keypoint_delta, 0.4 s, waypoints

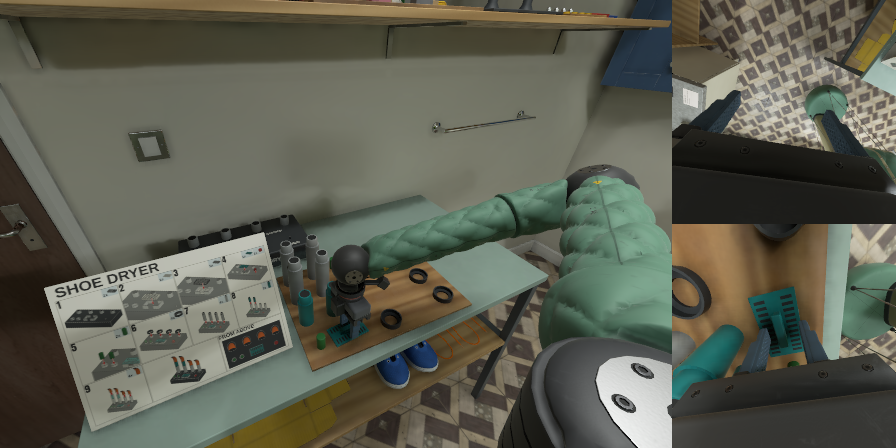R 36 627 486, 1 100 0, 49 0 -87, 40. L -836 124 -108, 0 100 0, 81 0 58, 110. Base. Head -35 33. Camera 665, 0 54 84, 100 0 0

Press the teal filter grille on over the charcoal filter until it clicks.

R500508500499501500499501500 L500500500 B500500500 E500500
